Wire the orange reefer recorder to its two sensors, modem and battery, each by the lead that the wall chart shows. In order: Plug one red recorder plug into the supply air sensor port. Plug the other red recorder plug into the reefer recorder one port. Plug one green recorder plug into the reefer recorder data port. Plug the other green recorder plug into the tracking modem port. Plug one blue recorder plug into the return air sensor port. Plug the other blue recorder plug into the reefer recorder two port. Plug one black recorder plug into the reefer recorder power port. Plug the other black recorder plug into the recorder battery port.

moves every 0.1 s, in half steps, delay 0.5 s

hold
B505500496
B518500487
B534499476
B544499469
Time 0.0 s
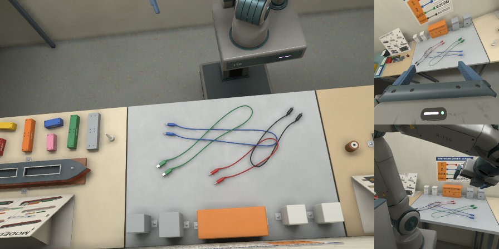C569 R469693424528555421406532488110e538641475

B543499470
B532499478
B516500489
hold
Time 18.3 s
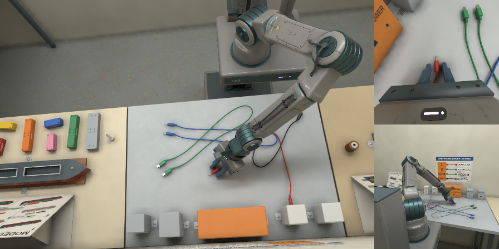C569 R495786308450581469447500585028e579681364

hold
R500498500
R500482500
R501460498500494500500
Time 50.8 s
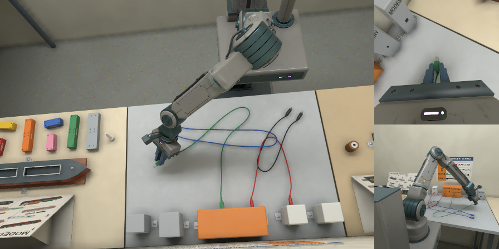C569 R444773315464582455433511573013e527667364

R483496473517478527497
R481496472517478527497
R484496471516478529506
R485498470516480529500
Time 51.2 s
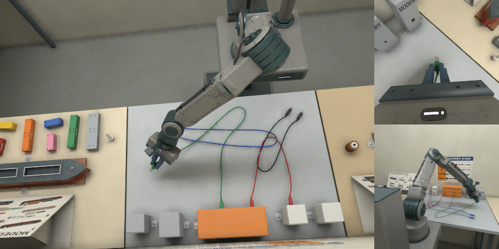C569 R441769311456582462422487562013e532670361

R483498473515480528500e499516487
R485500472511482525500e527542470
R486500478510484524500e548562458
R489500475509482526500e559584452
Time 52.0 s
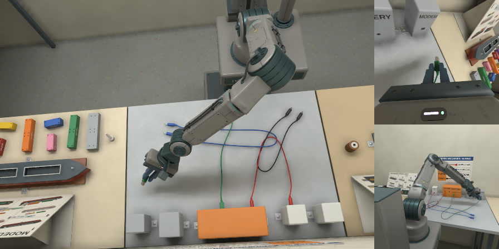C569 R434768300437569465423444530013e537680352

R488514476504478532500e538654478
R490518476504478532500e528658488
R491520474503480534500
R495520469501480533500
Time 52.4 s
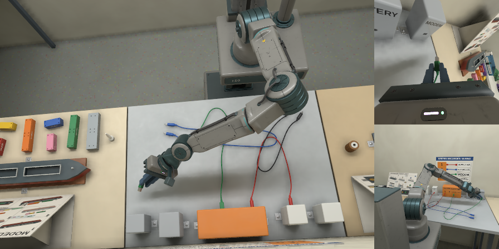C569 R431769294430558460432429516013e549700343

R497518470499482526500
R499512474499486519500
R498508482500492514500
R500504490500494510500e495544511
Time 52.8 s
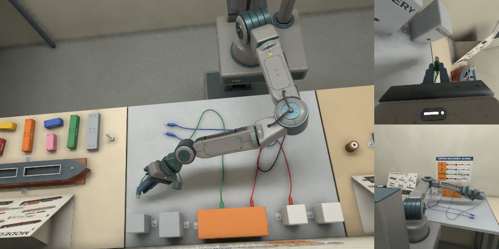C569 R429771288425543450449414503013e557730338

R501502496e497526508
Re498510503
hold
hold
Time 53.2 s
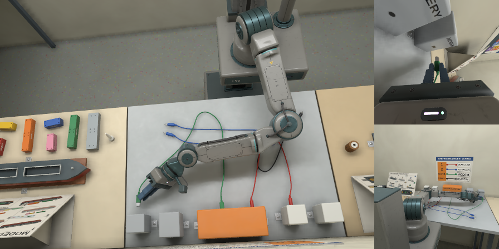C569 R429775282425529441466406497013e557755340

hold
R501502496
R503504490
R502504487
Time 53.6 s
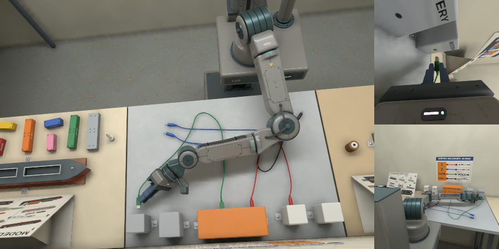C569 R429775280425526439470405496013e557761342

R504504488
R504504488
R504504488
R503504490502498501500
R500502493
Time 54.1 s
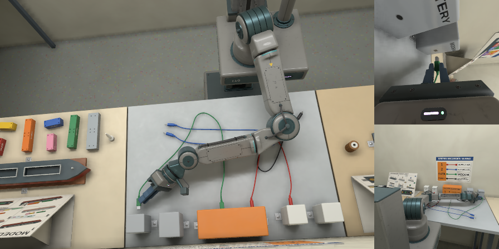C569 R429776279425526439470405496013e557761342

hold
R501500498
hold
hold
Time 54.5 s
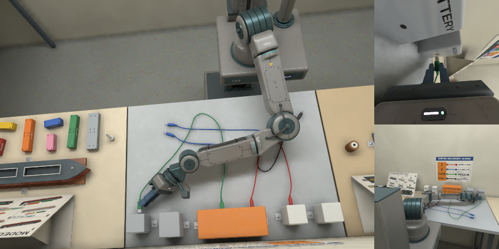C569 R430776277425526439470405496013e557761342

hold
hold
R498500499499500502500
R501500496
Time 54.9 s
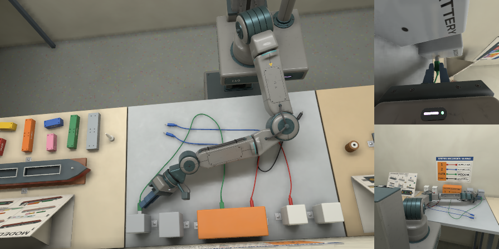C569 R430777276426526438471404495013e556761342

R500500493
R500498493499500502500
R499500492499500504500e497520505
R499500492499500509500e495546514
R499502494500500510500e492560521
R500502493500498510500
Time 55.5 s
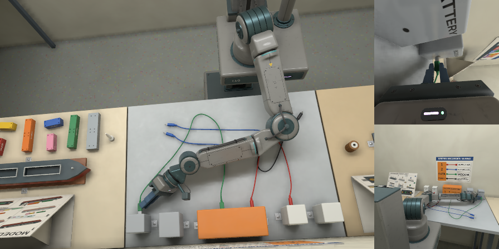C569 R430777275426525438471404496013e556762342

R500504493499498509500e489548519
R500504490500498507506
R500510490502498504500
R496500502500502500497
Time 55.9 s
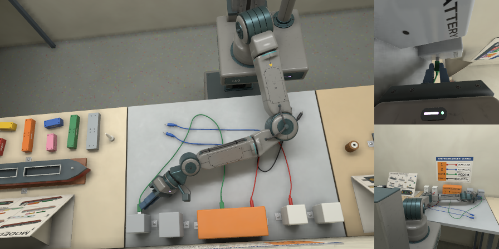C569 R430776275424522439475403497012e556766343

R497500505500502500500
hold
hold
hold
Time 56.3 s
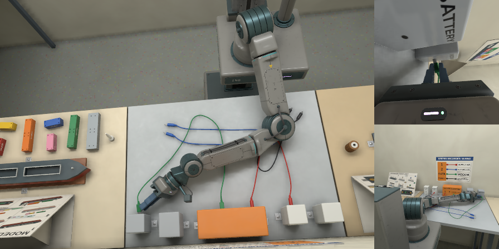C569 R430775273423518438479402498008e555773346

hold
R499502502502500494530
R498500503500500486500
R498494503500500476500
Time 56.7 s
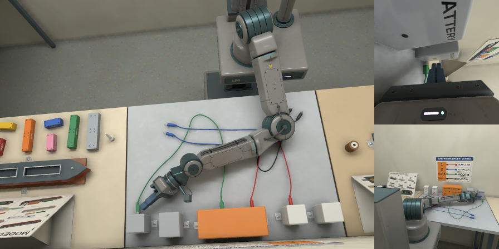C569 R430775274423517439479402498001e555773346

R496490509501502468500
R497490510501502464500
R499494509502502462500
R499496509502502462500
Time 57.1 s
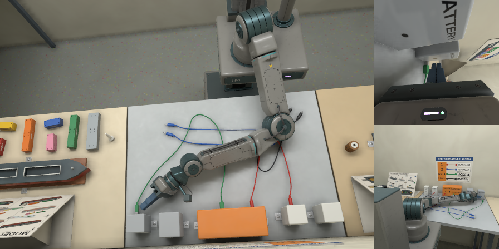C569 R430775274423519439478402498009e555772345

R496498509502500462500e463406486
R494500508500500463500e460422491
R491502509500502463500
R491504509501502464500
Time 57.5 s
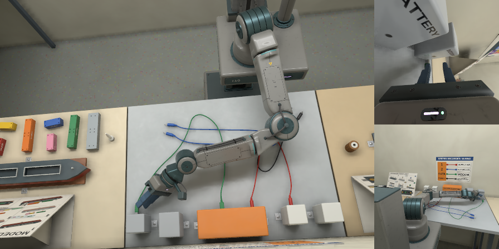C569 R429774276428534439458409498031e554754339

R491506509502500462500
R491506506502500462500e440456504
R490506507501502464500
R490506507501502464500
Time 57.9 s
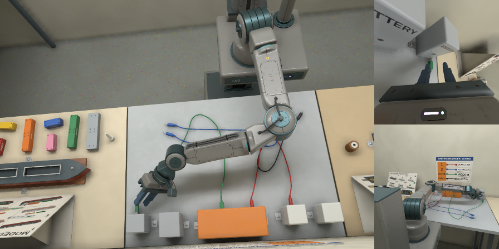C569 R428773278440553440436423497031e548734336

R490504507500502463500
R490508507500500463500
R492510504500500463500
R492512504501500464500e431500514
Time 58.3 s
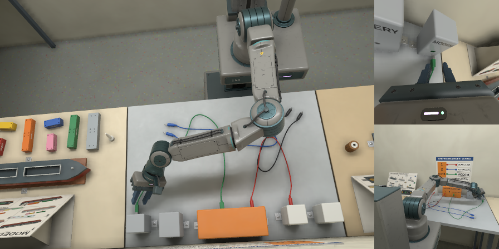C569 R426774279455568441418443497031e536722336

R492514504500502466500
R493516503499502470500
R494514501500500476500
R497510500500500483500
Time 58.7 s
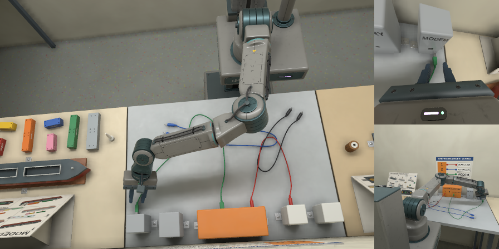C569 R424776281474577442406467498031e523716338

R498508499498500489500
R500504500499500494500
hold
hold
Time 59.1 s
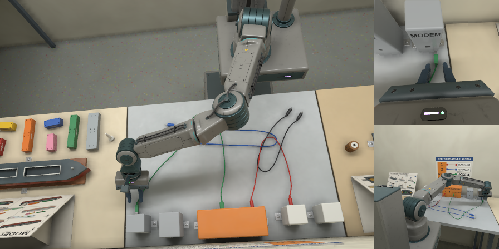C569 R422778281493582443400491499031e509716341

hold
Re496494502
Re487470511
R500500500e482452519
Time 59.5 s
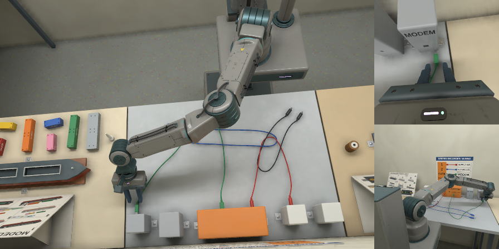C569 R422780281501582443400500498031e503717343

Re475446524
Re474452526
Re472454529
R500498500e471458531
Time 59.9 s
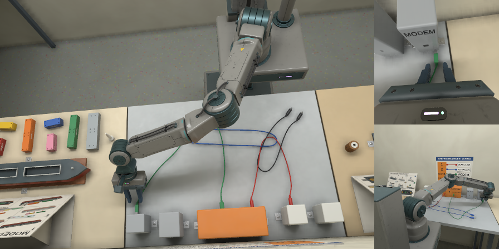C569 R422781281501582443400500498031e503716343

Re468462531
Re468468531
Re467472533
R503500500e464476533
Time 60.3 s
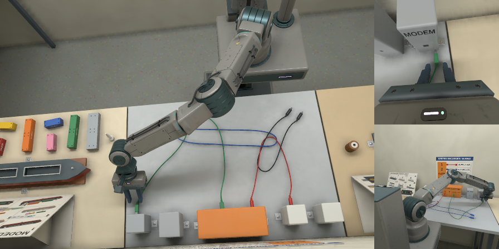C569 R422781281501582443400500499031e498706348

Re466478534
R500498500e467482533
Re475490524
R500498500
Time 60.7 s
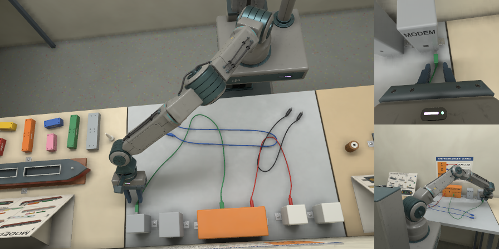C569 R422780281501582443400500499031e492698354

hold
hold
hold
R497498493499500492500
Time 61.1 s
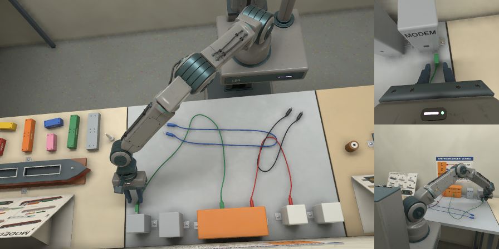C569 R422780281500582443400500499031e485693361

R497496483498500482500
R496500478500500476500
R496502478500502473500
R499512484499502474500
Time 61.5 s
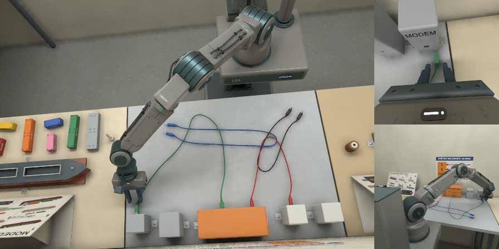C569 R422780281501582443400500499031e484693363

R503520490498502479500
R502522494499500484500
R503516495500500490500
R501512498499500494500
